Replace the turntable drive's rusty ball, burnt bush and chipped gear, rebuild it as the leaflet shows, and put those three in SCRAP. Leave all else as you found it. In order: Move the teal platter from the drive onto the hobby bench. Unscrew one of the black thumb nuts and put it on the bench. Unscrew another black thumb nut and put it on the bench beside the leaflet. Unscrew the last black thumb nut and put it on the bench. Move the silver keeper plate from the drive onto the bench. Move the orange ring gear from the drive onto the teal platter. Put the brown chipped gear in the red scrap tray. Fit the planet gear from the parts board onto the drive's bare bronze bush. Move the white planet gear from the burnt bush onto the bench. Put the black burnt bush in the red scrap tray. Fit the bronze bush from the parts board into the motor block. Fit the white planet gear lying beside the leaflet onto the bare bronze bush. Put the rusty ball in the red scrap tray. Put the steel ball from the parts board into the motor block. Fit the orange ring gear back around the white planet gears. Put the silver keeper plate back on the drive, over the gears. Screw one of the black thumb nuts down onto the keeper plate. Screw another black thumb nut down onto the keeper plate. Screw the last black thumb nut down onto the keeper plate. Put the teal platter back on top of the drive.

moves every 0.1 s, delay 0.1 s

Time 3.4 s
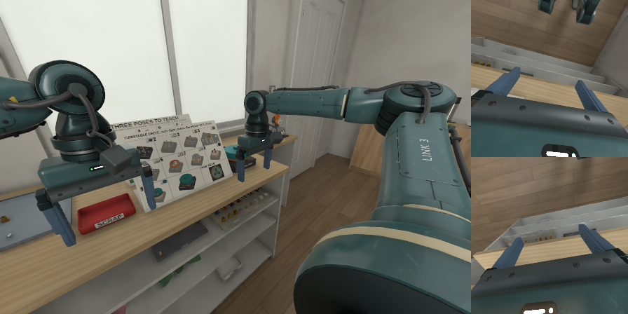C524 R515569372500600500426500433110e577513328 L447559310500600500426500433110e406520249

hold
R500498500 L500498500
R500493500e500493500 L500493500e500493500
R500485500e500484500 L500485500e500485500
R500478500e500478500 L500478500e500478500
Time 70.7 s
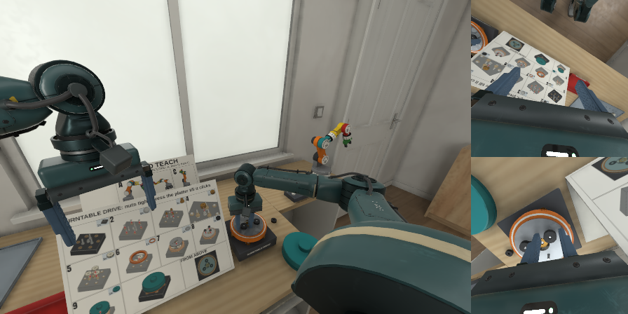C524 R508624370500600500401500489036e575565336 L448559310500600500425500433110e407520249

R500500499499562500500
R500500500500558500484
R500500500500537500500
R500500500500515500500
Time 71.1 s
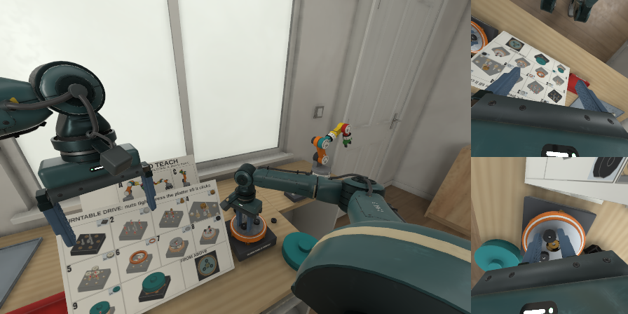C524 R508624370500600500425500566028e575565336 L447559310500600500426500433110e406520249

hold
R500500500500496500500
R500500500500475500495
R500500500500453500500
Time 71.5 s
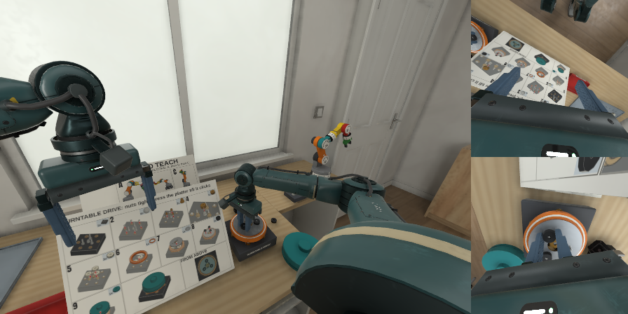C524 R508624370499600500420500560024e575565336 L447559310500600500426500433110e406520249

R500500500500441500500e501495501
R500500499500438500500
R501500499500438500500
R501500499500438500500
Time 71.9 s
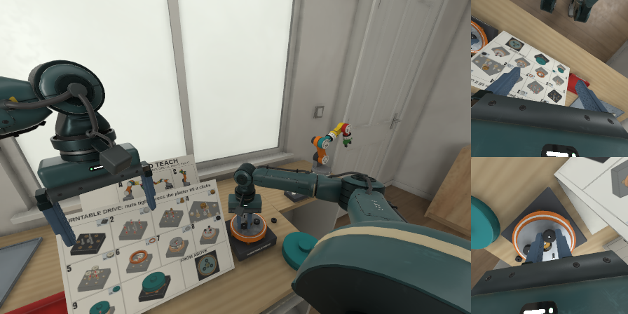C524 R508624370500600500402500479024e575564337 L447559310500600500426500433110e407520249

R501500499500438500500
R501500499500438500500
R502500500500438500500
R502500500500438500500
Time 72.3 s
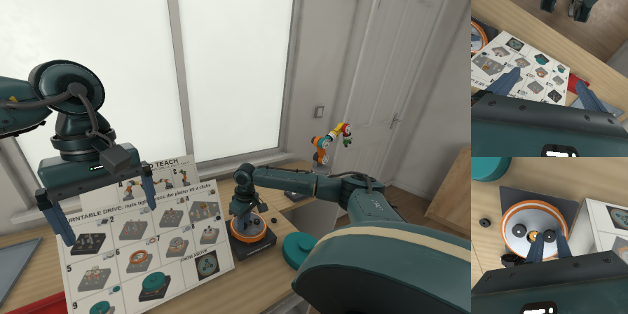C524 R507624370499600500455500411024e575564337 L447559310500600500426500433110e407520249

R502500500500438500500
R502500500500438500500
R502500501500438500500e502495500
R502500501501438500500
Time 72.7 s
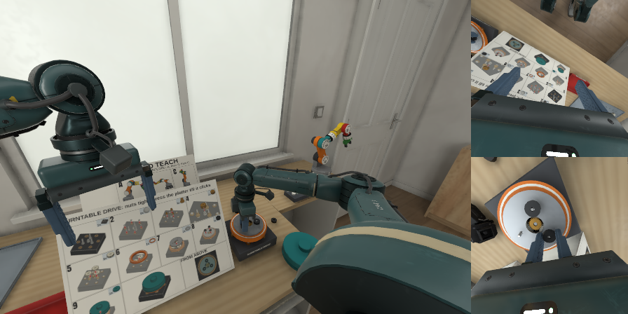C524 R507624369499600499541500409024e575563337 L448559310500600500426500433110e407520249

R502500501501438500500
R502500501501438500500
R502500502501438500500
R502500502501438500500
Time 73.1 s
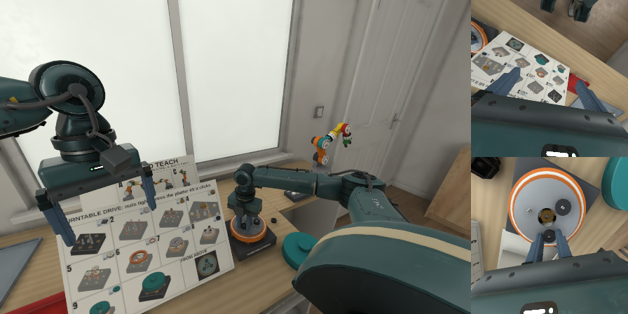C524 R508624369499600499597500474024e575563337 L448559310500600500426500433110e407520249

R501500502501438500500
R501500502501438500500
R501500502501438501500
R501500502501442501500
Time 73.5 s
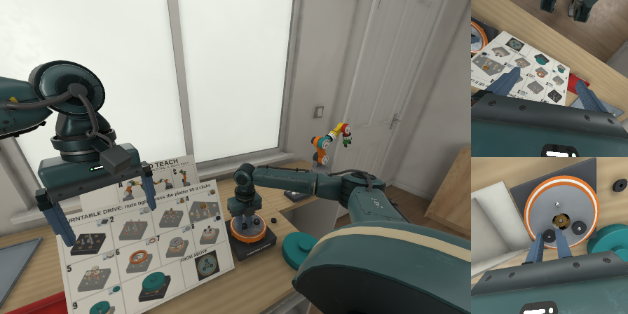C524 R508624369500600499581501559024e575562337 L447559310500600500426500433110e406520249

R500500502501462500500
R500500501500485500500
hold
hold
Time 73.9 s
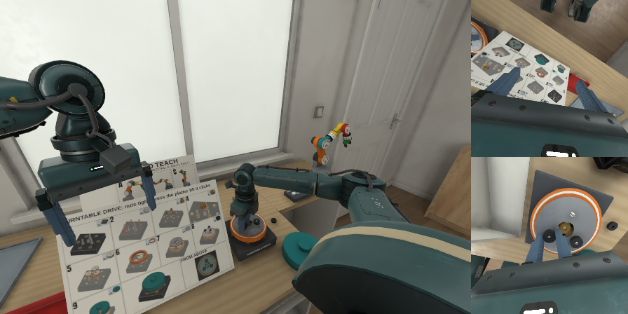C524 R508624369500600499557501582024e575562337 L447559310500600500426500433110e406520249

R500500501500525500512e500496501
R500500501500550500500
R500500501500562500500
R500500500500562500500
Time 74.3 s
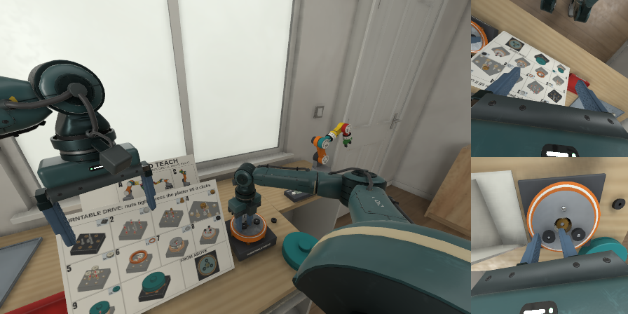C524 R508624370500600500592501539036e575561337 L447559310500600500426500433110e407520249

R500500500500562500500
R500500500500562500500
R500500499500562500500
R499500500500561500500
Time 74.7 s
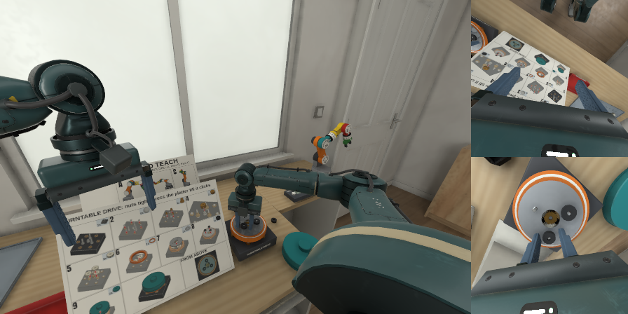C524 R508624370499600500589501453036e576562337 L447559310500600500426500433110e406520249

R500500500499562500500
R500500500499562500500
R500500500499562500500e499498501
R500500500500562499500
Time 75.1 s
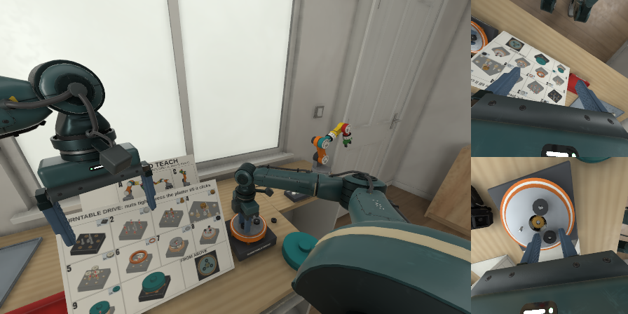C524 R508624370499600500520500402036e575563337 L447559310500600500426500433110e406520249

R501500500500563499500
R500500499499562500500
R500500500500562500500
R500500501500562500500
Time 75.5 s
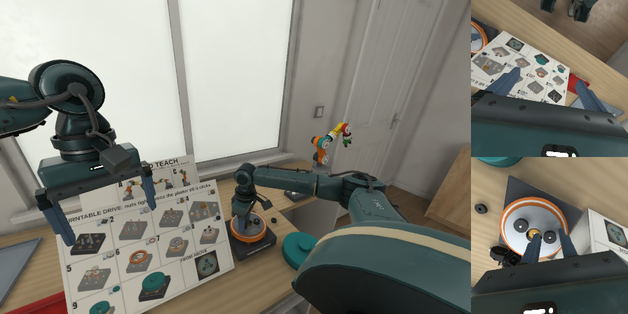C524 R508623370499600500446499416036e575563337 L447559310500600500426500433110e406520249

R500500500500562500500
R500500500500562500500
R500500500500562500500
R500500500499562500500e500499500
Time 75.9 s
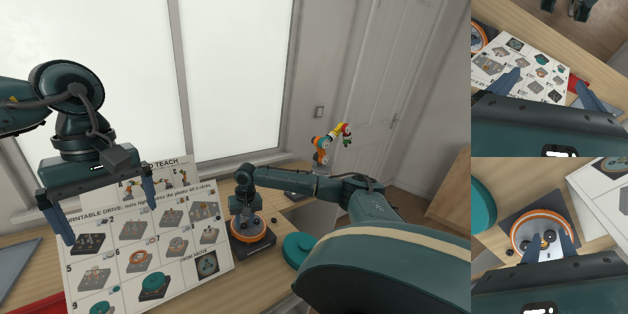C524 R508623370500600500400500500036e575565336 L447559310500600500426500433110e407520249

R500500500499562500500
R500500500500558500484
R500501499500538500500
R500500500
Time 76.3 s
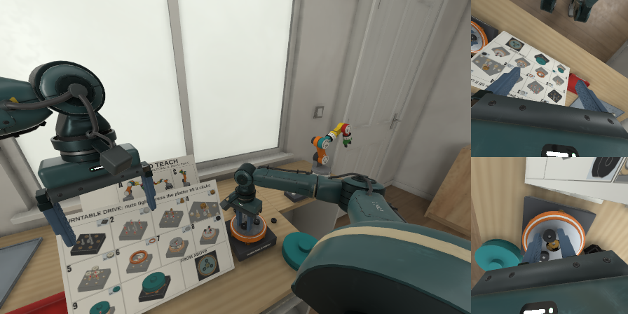C524 R508624370499600500428500569025e575565336 L447559310500600500426500433110e406520249

hold
R500499500500496500500
R500499500500475500494
R500499500500453500500
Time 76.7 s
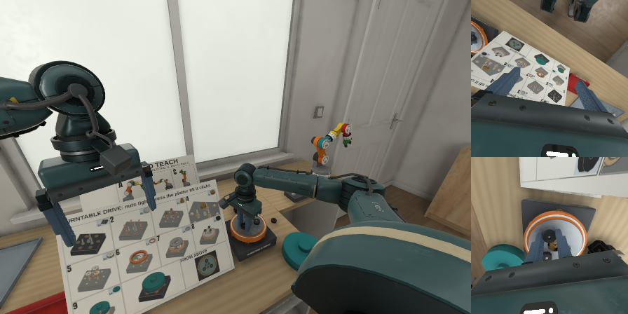C524 R508624370499600500420500561024e575565336 L447559310500600500426500433110e406520249

R500499500500441500500
R501499500500438500500
R501499500500437500500
R501499500501438500500
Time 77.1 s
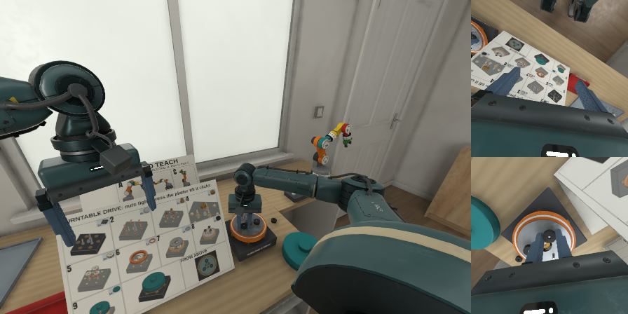C524 R508624370500600499401500490024e575565336 L447559310500600500426500433110e407520249

R501499500501438500500e501494501
R501499500500438500500
R502499500500438500500
R502499500500438500500
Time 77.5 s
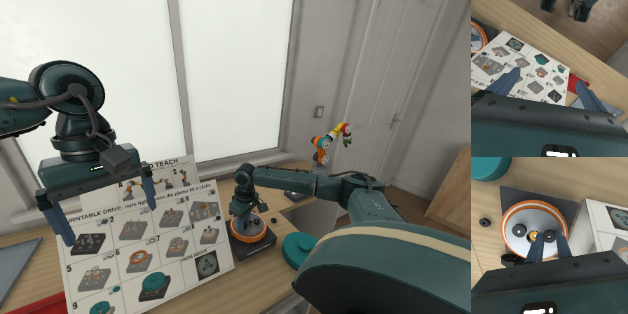C524 R507624370499600500455499411024e575563337 L447559310500600500426500433110e407520249

R502499500500438500500
R502499500500438500500
R502499501500438500500
R502499501501438500500
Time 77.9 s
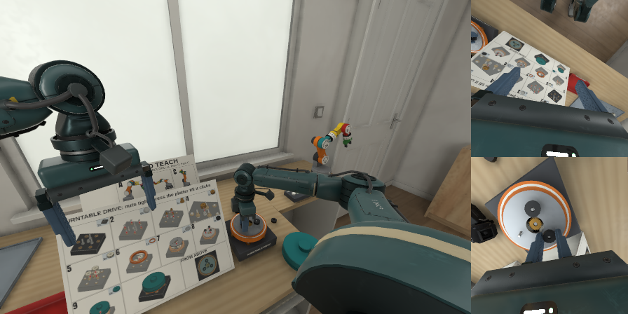C524 R507624369499600499541500409024e575563337 L447559310500600500426500433110e407520249

R502499501501438500500
R502499501501438500500
R502499501501438500500e500495501
R501499502501438500500
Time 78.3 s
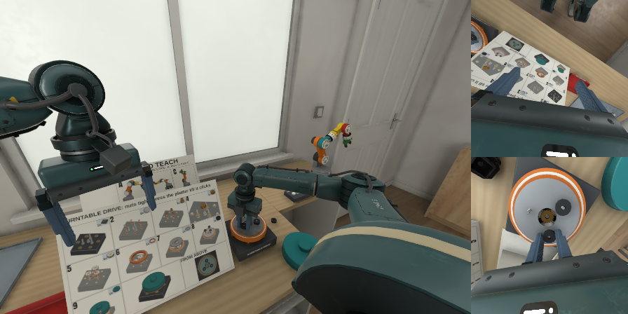C524 R508624369500600499597500474024e575563337 L448559310500600500426500433110e407520249

R501499502501438501500
R501499502501438501500
R501499502501438501500
R501499502501442501500
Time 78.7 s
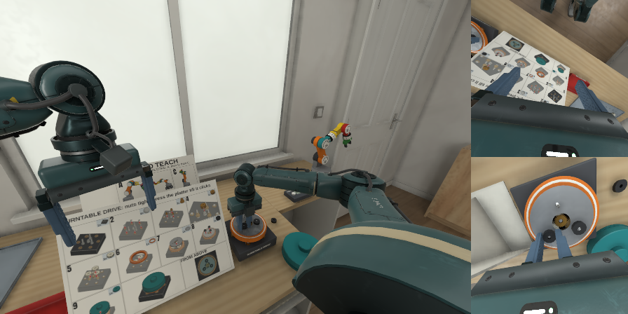C524 R508624369500600499581501559024e575562337 L448559310500600500426500433110e406520249

R500499501501463501500
R500499501500485500500
hold
hold
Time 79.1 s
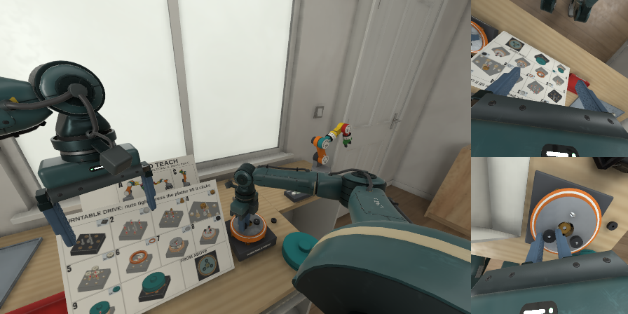C524 R508624369500600499557501582024e575562337 L447559310500600500426500433110e406520249

R500499501500526500512
R500499501500551500500
R500500500500562500500
R500501500500562500500e501498500
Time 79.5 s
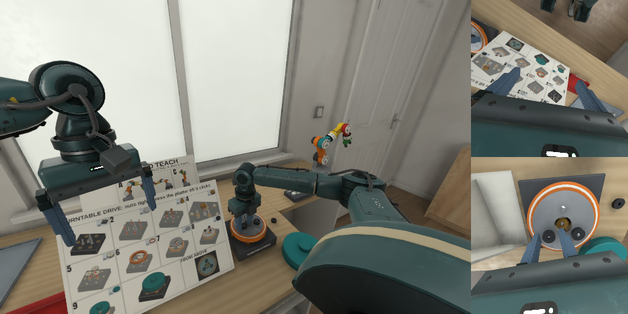C524 R508623370500600499592501539036e575562337 L447559310500600500426500433110e406520249

R500501500500563500500
R500500500500563500500
R500500500500563500500
R500500500499563500500
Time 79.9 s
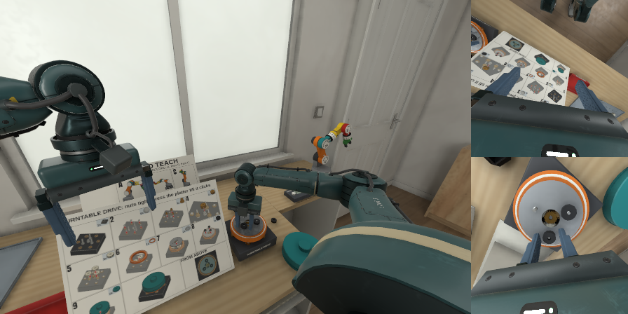C524 R508623370499600500593501463036e576562337 L447559310500600500426500433110e406520249

R500500500499562500500
R500500499499558499483
R500500500500538499500
hold
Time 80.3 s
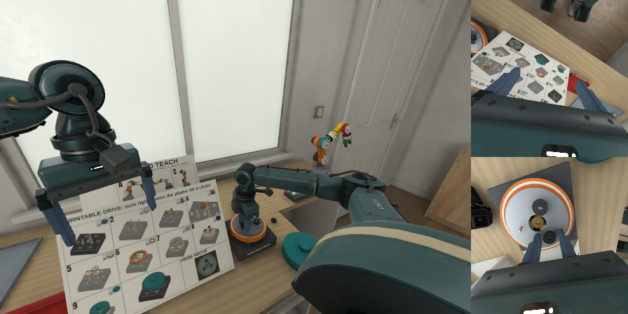C524 R508623370500600499531500405025e575563337 L447559310500600500426500433110e406520249

hold
R500500500500496500500
R500500500500478500494
R500499500500458500500
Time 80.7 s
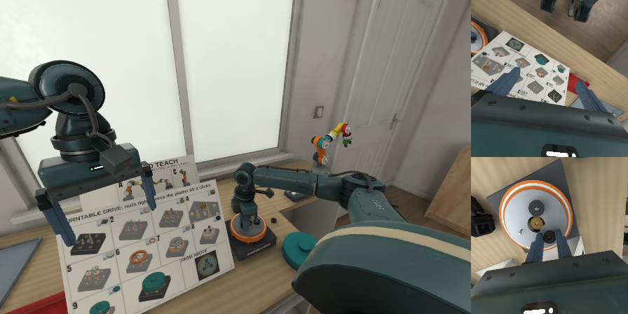C524 R508623370500600499533500406024e575563337 L447559310500600500426500433110e406520249

R500499500500447500500
R500499500500445501500e502495500
R500498500500445501500
R500498500501445500500
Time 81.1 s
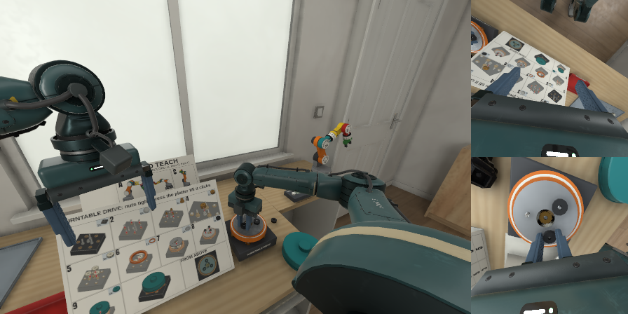C524 R508623370500600499592500462024e575562337 L447559310500600500426500433110e407520249

R501497500501444500500
R501497500500444501500
R501497500500445501500
R500500500500449500500
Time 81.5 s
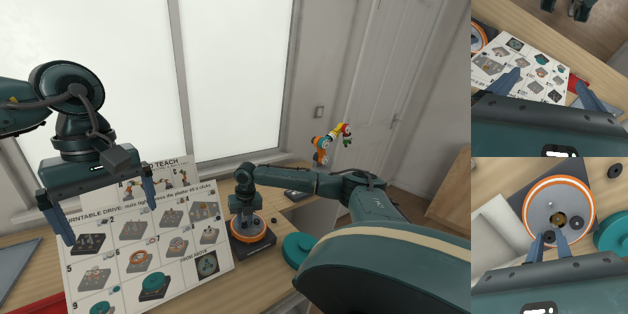C524 R508623370499600500592501539024e576562337 L447559310500600500426500433110e407520249

R501501500500467499500
R501501500500487499500
R501500500500498500500
hold
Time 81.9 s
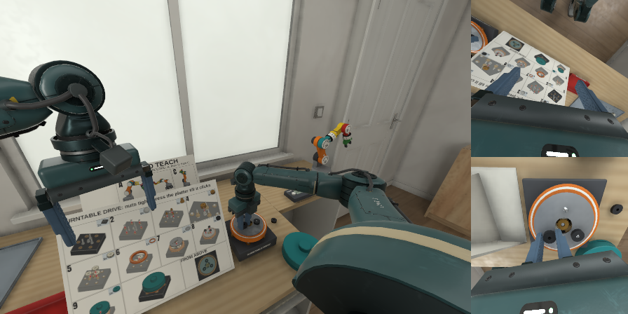C524 R508623370500600500576501565024e575562337 L447559310500600500426500433110e407520249

R501500500500500500500
R501498500
R501495500
R501491500
R500488498500503500500
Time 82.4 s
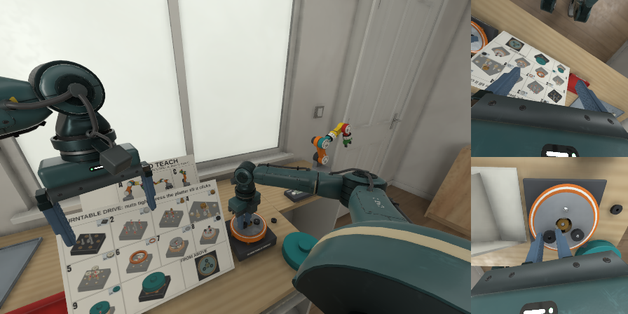C524 R508622370499600500576501565024e576562337 L447559310500600500426500433110e407520249

R498490487500513500500
R495496474500525500500
R493508461500537500500
R491519452500545500500e504503497
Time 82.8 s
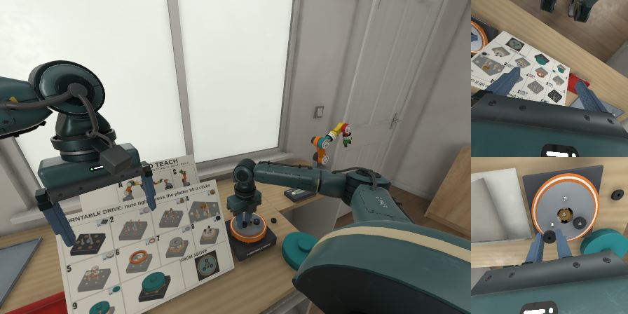C524 R507619363499600500590501544024e578561336 L447559310500600500426500433110e406520249

R491527447499549500500e501506498
R491529447499550500500e497511499
R491531449499550500500e494515500
R491533452500547500500
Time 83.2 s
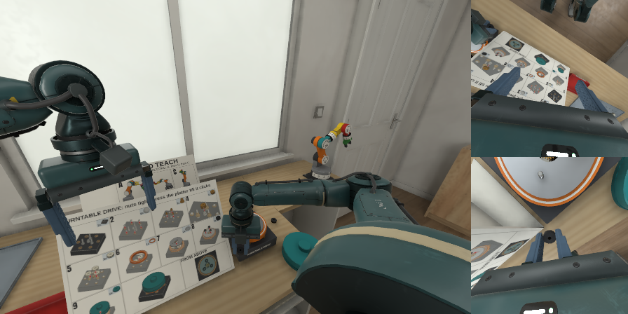C524 R503630341500600500597500477024e577565335 L447559310500600500426500433110e406520249

R493531464500536500500
R496526477499523500500
R498515490499511500500
hold
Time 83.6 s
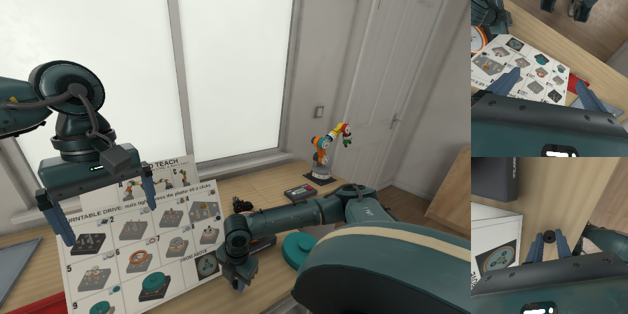C524 R500641328500600499577500437024e574572335 L447559310500600500426500433110e406520249

R500500500
hold
R500500500
R500502500
R500505500
R500506500
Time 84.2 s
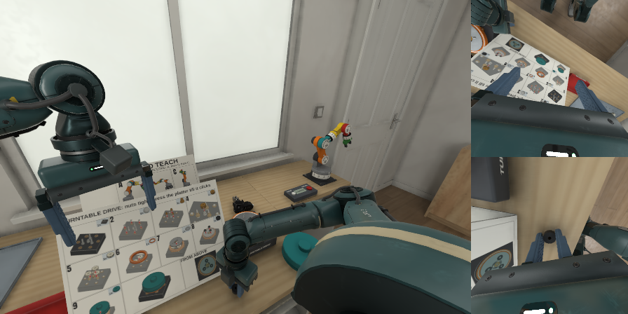C524 R500642327500600499577500436024e573572335 L447559310500600500426500433110e406520249

R500506500
R500505500
R500500500
hold
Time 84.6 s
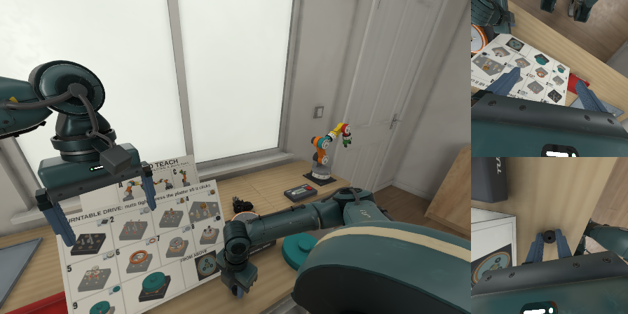C524 R500643328500600500577500436024e573572335 L447559310500600500426500433110e406520249

hold
hold
hold
hold
R500500500500500500511
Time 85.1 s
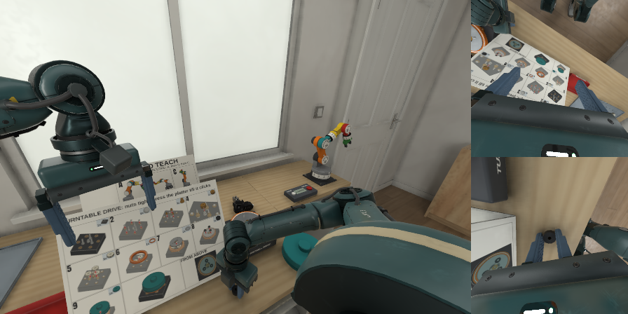C524 R500643327500600499577500436024e573572335 L447559310500600500426500433110e406520249

hold
hold
hold
R500499500
R500497500
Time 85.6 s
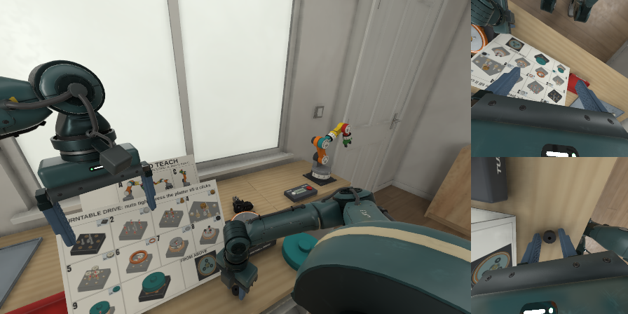C524 R500643327500600499577500436035e573572335 L447559310500600500426500433110e406520249

R500493500
R500490500
R501485503500506500500
R503481507500517500500
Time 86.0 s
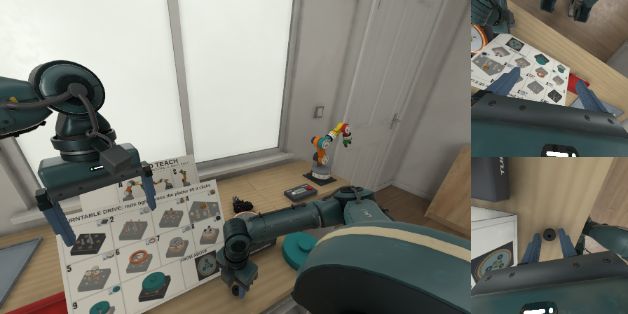C524 R500641327500600499577500436035e574571335 L447559310500600500426500433110e406520249

R505479512500530500500
R507481516500541500500
R508484519500548500500
R508487520500550500500
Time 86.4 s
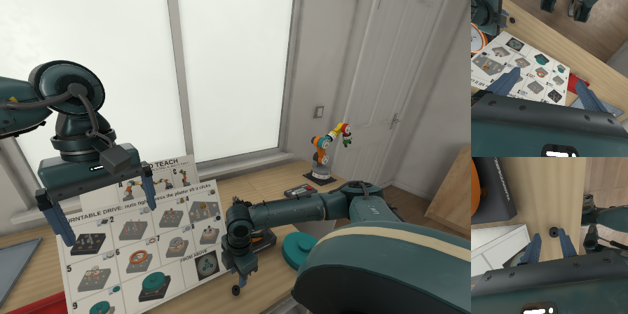C524 R503632333499600500539500408035e578566334 L447559310500600500426500433110e406520249

R508489520500550500500
R508490519500550500500
R508491519500550500500
R508492519500550500500
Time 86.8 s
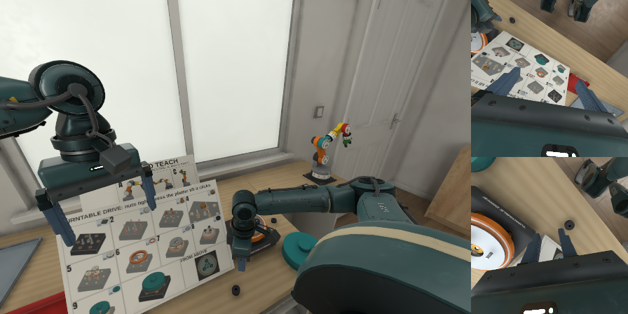C524 R506627341499600500468500405035e581563333 L447559310500600500426500433110e406520249

R508492519500549500500
R508492519499549500500
R508492520499550500500
R508492520500550500500
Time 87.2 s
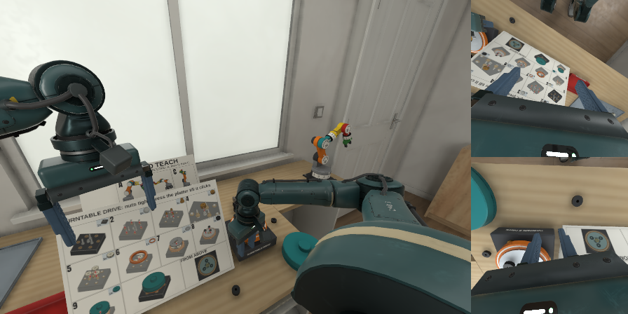C524 R509624348499600500419499441035e582562333 L447559310500600500426500433110e406520249

R508492519500550500500
R508492519500550500500e502493500
R508492519500550500500
R508492519500550500500
